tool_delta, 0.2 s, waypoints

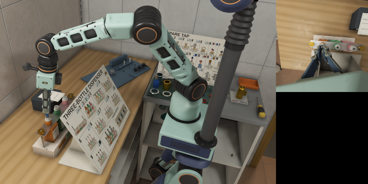R -329 662 803, -16 99 -2, -10 1 100, 6. Base. Camera 1722, 4 57 82, 100 -7 0

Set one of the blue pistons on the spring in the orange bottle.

R499499501500500500494 B500500500
